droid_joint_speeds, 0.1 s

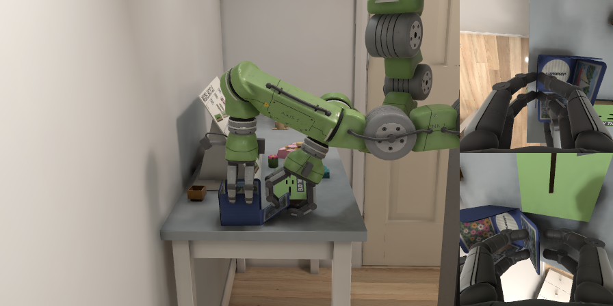R joints -28 -38 65 91 122 117 7, 457 -88 21, 48 -11 -87, -80 36 -48, 20, tips 19 -18 131, 18 18 131, -18 18 131, -18 -18 131. L joints -29 26 45 45 121 148 -144, 559 -77 74, 5 -5 -100, -40 -92 3, 0, tips 18 8 146, 18 -6 147, -18 -6 146, -18 7 146. Torso joints 607. Base. Camera 880 860 457, -29 -92 -27, -95 32 -5

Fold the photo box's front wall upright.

[0.00, 0.01, -0.01, -0.01, 0.01, -0.01, 0.01, 0.84, 0.000, 0.000, 0.000, 0.000, 0.000, 0.000, 0.000, 0.000, 0.000, 0.000, 0.000, 0.000, 0.00, 0.00, 0.00, 0.00, 0.00, 0.00, 0.00, 1.00, 0.000, 0.018, -0.002, 0.000, -0.018, -0.002, 0.000, -0.018, -0.002, 0.000, 0.018, -0.002, 0.000, 0.000, 0.000, 0.00]
